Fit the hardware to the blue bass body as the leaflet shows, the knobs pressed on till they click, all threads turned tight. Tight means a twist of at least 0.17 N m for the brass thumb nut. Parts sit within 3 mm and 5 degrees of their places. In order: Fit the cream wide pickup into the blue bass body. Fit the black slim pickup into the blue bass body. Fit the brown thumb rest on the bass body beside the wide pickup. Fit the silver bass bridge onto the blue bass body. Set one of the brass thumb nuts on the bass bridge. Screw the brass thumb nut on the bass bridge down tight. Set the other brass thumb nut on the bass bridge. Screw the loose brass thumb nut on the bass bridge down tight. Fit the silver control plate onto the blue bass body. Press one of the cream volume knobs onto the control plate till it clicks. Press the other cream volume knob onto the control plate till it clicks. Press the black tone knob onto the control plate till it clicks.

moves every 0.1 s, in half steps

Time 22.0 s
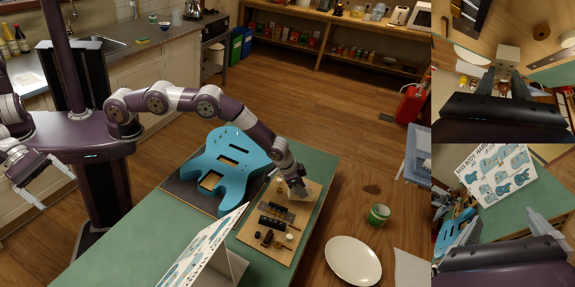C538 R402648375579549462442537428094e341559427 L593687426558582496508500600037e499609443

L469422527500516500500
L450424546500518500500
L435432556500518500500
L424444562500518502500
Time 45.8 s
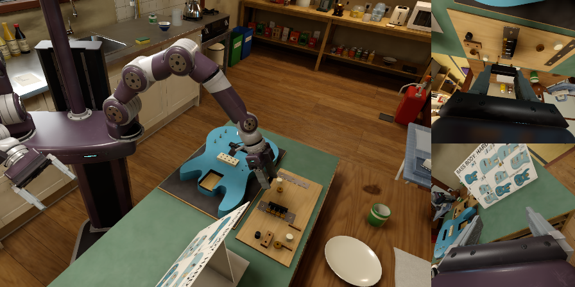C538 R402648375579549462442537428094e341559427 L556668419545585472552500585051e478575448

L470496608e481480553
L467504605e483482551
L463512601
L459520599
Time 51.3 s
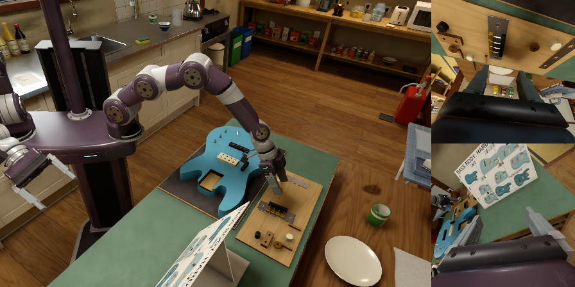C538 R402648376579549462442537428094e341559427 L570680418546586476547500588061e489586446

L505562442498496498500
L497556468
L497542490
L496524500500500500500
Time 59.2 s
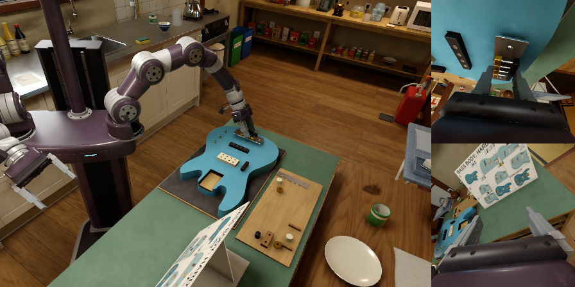C538 R402648376579549462442537428094e341559427 L550685508545585473552500585044e480590496

L498506500
L498508500
L498508500
L498506498
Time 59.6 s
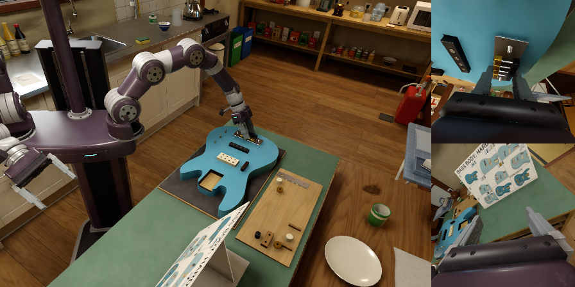C538 R402648376579549462442537428094e341559427 L550687509545585473552500585044e481591497

L496504498
hold
hold
L498500500500500500510
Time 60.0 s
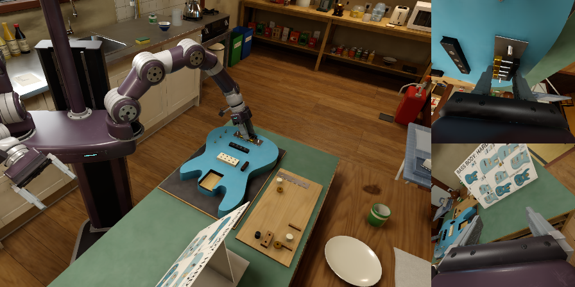C538 R402648376579549462442537428094e341559427 L550688508545585473552499585044e481592497

hold
hold
L498498498
L498492498
L498476498
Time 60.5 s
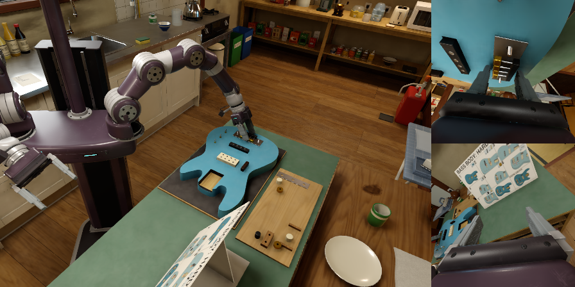C538 R402648376579549462442537428094e341559427 L550688508545585473552499585054e481592497

L498464498502500502500
L498464498
L499472488503502506500
L501478466509502515500
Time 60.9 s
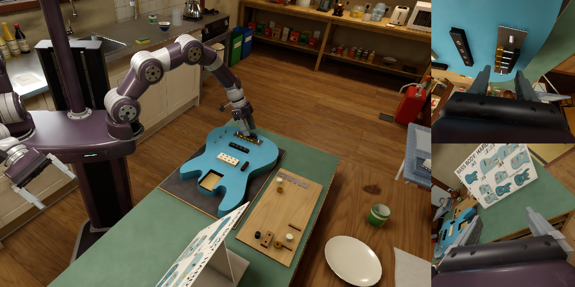C538 R402648376579549462442537428094e341559427 L550681508543587474553499585054e480587495

L503482444512502519487
L505488424512502519500
L505496418511502517500
L505498426509502515500
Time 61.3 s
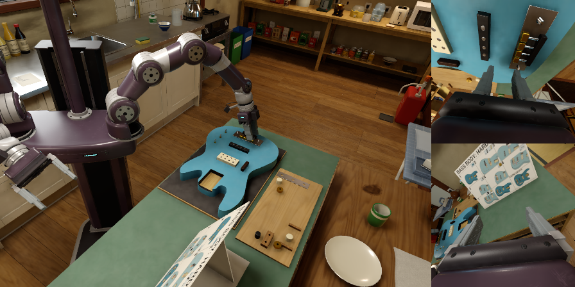C538 R402648376579549462442537428094e341559427 L552679493530594482554499584041e483583484

L503500440507502511500
L502500456505500507500
L500500472502500504500
L499498486
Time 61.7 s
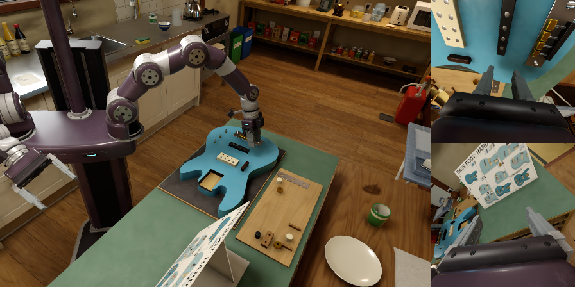C538 R402648376579549462442537428094e341559427 L553680483524596486554499584041e485582477

hold
hold
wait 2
B498501498
B492507491
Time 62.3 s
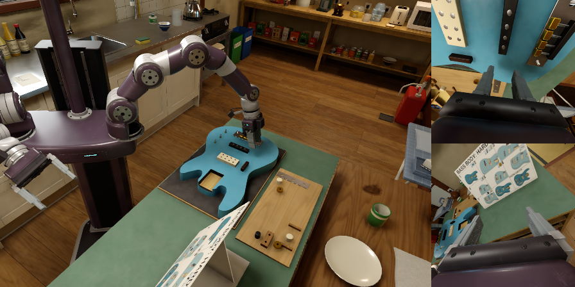C538 R402648376579549462442537428094e341559427 L553679482524596485554499584041e485582477

B483515479
B473524467
L503502508500500502500 B464532458
B458538451
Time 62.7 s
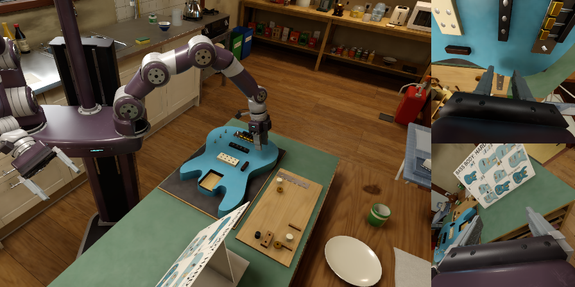C538 R401648383576549457437538432094e346559443 L559679478523596484560499580041e494583479

B455541446
B455542445
B456541447
B460537452
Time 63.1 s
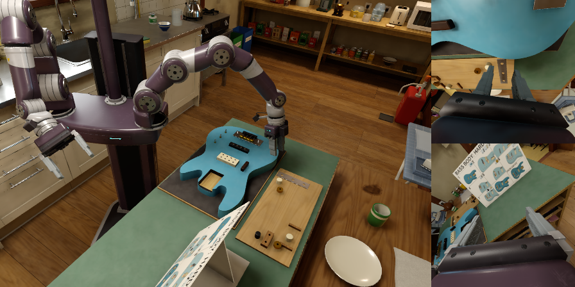C538 R404648404567549444426537444094e358559469 L576680470519596480573500568041e510583481

B466530459
B475523469
B484514481
hold
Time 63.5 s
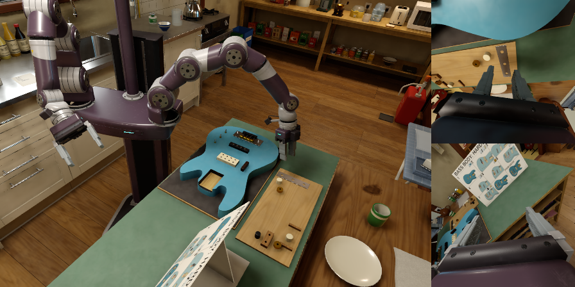C538 R406648415561549437421537452094e366559483 L584680464517596478580500561041e518582481

hold
hold
hold
hold
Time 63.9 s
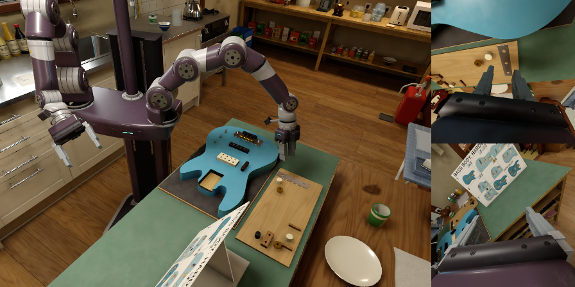C538 R405648414561549437421537452094e366559484 L583679463517596479580499560041e519582481

hold
hold
hold
hold
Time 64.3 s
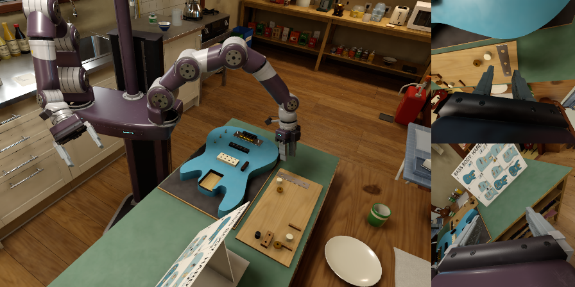C538 R406648414561549437421537452094e366559484 L584680463517596479580500560041e519582481

hold
L493500483504500502500
L489502465506500505500
L483504442509502507500
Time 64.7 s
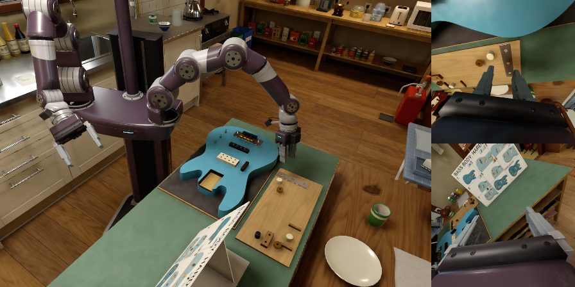C538 R406648415561549437421537452094e366559484 L583680461516597480580500560041e519583478

L476508426513502509500
L473512421517502512500
L472516425517502514500
L479518444517502512500
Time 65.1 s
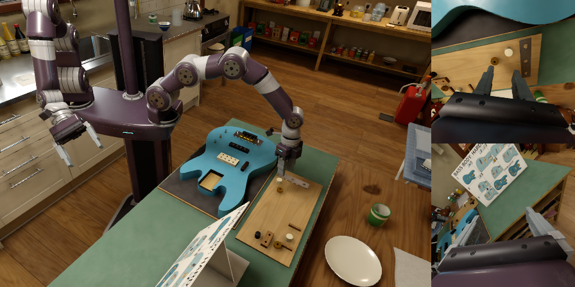C538 R406648414561549437421537452094e366559484 L578683443506599492580499559041e519587466

L485522467515502509500
L489528485507502507500
L494532495502500504500
L498530500500500500500
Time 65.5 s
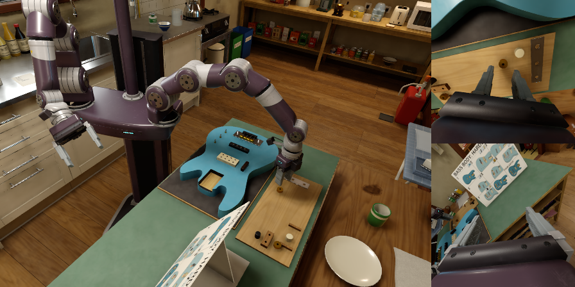C538 R406648414561549438421537452094e366559484 L576688438501600499581499559041e522594460

L498528502
L498514502
L498502502500500500500
hold
hold
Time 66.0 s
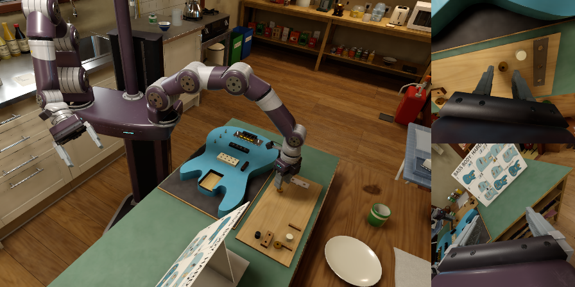C538 R406648414561549438421537452094e366559484 L576693438501600500581499559041e522596460

hold
hold
L500498502
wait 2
L498498502
hold
L498500502
L498510502
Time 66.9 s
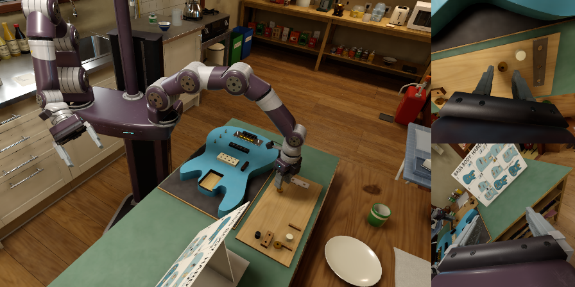C538 R406648414561549438421537452094e366559484 L576693439501600500581499559041e523596460

L498520502
L498524502
L498522502
L496518502
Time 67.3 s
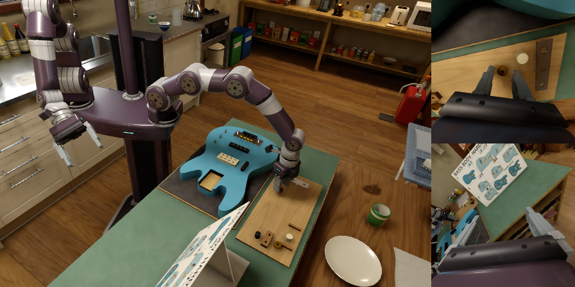C538 R406648414561549438421537452094e366559484 L576698439501600500581499559041e524599460

L498514500
L498508500
hold
hold
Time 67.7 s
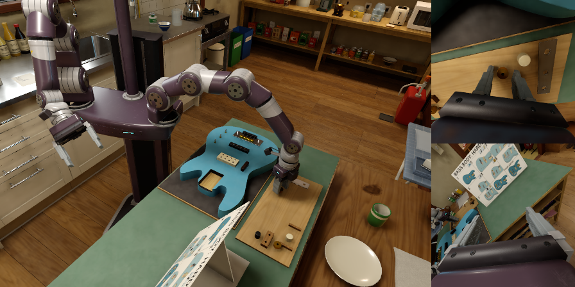C538 R406648414561549438421537452094e366559484 L576701439501600500581499559041e524601459

L498498502
L498498502500500500476
hold
hold
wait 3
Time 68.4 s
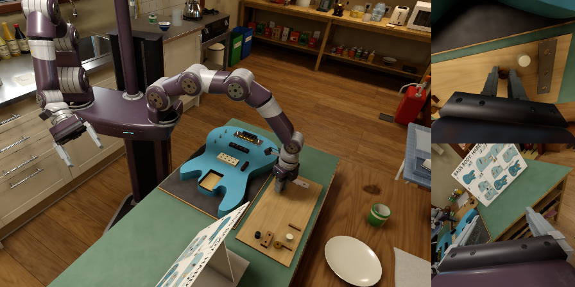C538 R406648414561549438421537452094e366559484 L576701439501600500581499559024e524601459

L498476502
L498454502
L498444500
L498444500
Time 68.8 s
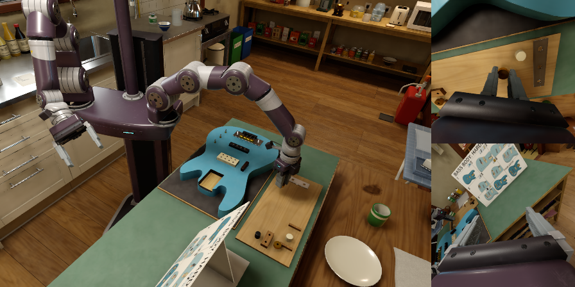C538 R406648414561549437421537452094e366559484 L576693439501600500581499559024e522596460

L500460502500494500500
L500476504500486500500
L497484510500478502500
L494480518500470502500
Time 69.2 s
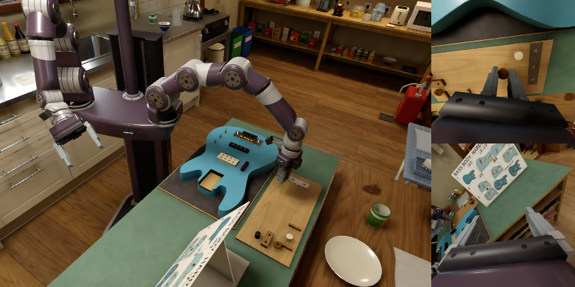C538 R406648414561549438421537452094e366559484 L576687440501600500573500568024e521592461

L492480527500464500500
L489480535500464500500
L488480543500464500500
L488482549500464500500
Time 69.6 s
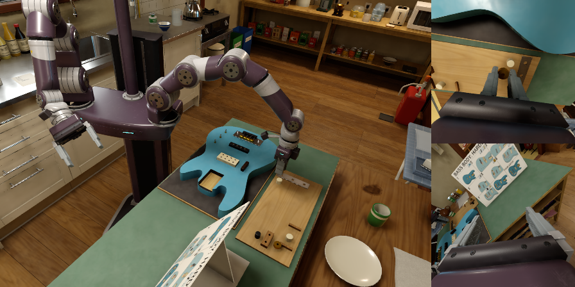C538 R406648414561549438421537452094e366559484 L574683448501600499552500586024e519587465

L485484553500462500500
L485484555502464500500
L483484559502464502500
L483486561500464502500
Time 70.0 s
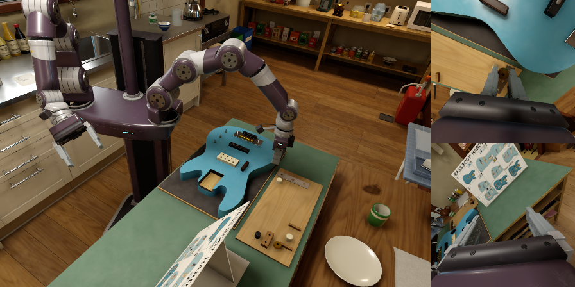C538 R406648414561549438421537452094e366559484 L571680459501600500530500596024e517581472

L484486563500462500500
L484488565502464500500
L482488565502464500500
L482490563500464500500
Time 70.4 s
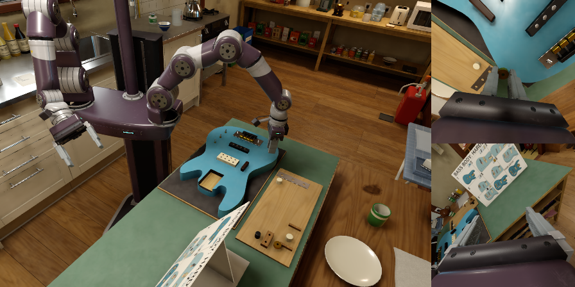C538 R406648414561549437421537452094e366559484 L568678472501600500502500600024e514577479

L482490563500464500500
L484490563500464500500
L485494561502462502500
L483496557502462502500
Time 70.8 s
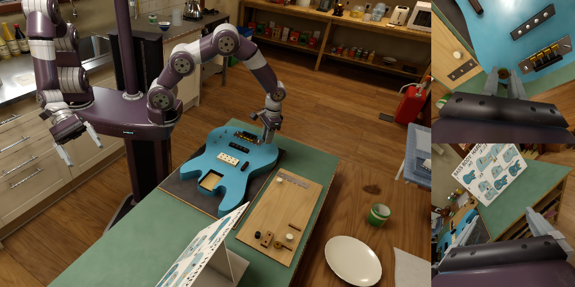C538 R406648414561549437421537452094e366559484 L564677487500600500471500596024e511574486

L485496553500464500500
L488496549500464500500
L486500545502464500500
L489504539502464500500
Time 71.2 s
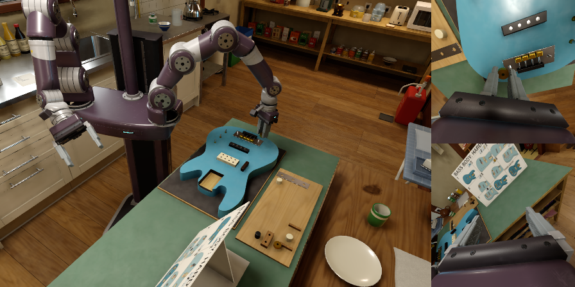C538 R406648415561549437421537452094e366559484 L561677498501600500446500584024e510573492

L491506529500464500500
L494508522500466500500
L495508514502474500500
L495508508502480498500
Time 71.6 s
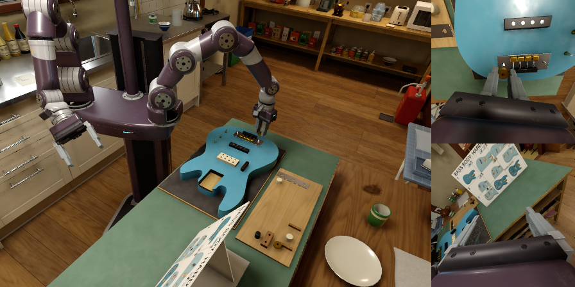C538 R406648415561549437421537452094e366559484 L561679502500600500428500570024e510574494

L496512502500488498500
L498516500
L498512500
L498502500500500500500
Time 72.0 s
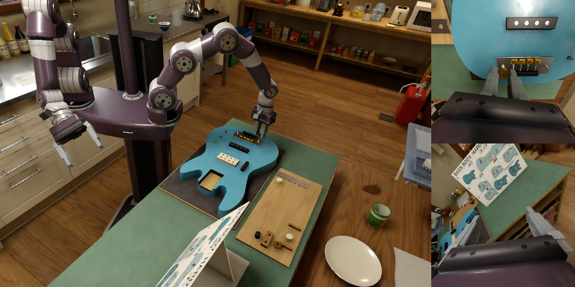C538 R406648414561549437421537452094e366559484 L561682502501600500426501567024e511575495

L498498500
hold
hold
hold
L498498498
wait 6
L498500500
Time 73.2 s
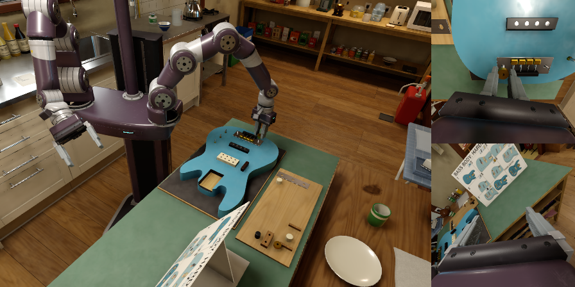C538 R406648414561549437421537452094e366559484 L561682502501600500426500567024e511575495

L498504498
L498508498
L498510498
L498508500
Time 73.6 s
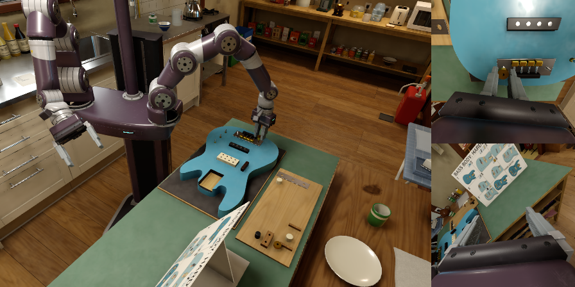C538 R406648414561549437421537452094e366559484 L561684502501600500426500567024e512576495

L496506500
L496508500
L498508500
L500506500
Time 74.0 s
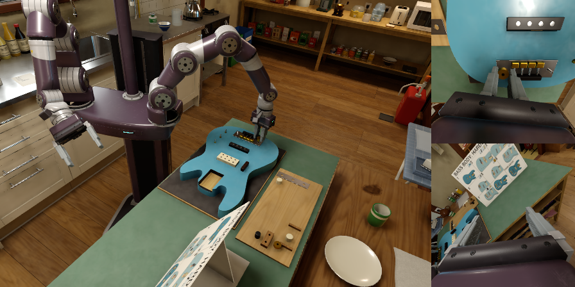C538 R406648414561549437421537452094e366559484 L561686502501600500426500567024e513577495

L498504500
L496504500
hold
L498498500
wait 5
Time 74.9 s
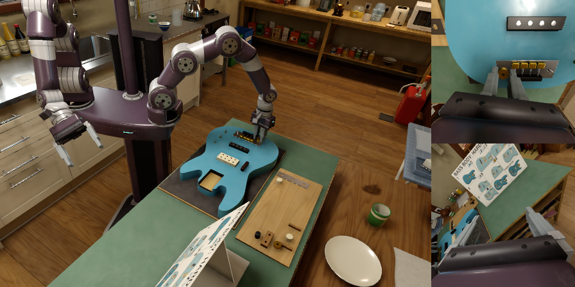C538 R406648414561549437421537452094e366559484 L560687502501600500426500567024e513578495

L498498500500542500500
L498498500500584500500
L498498500500600500500
L498498500500600500500
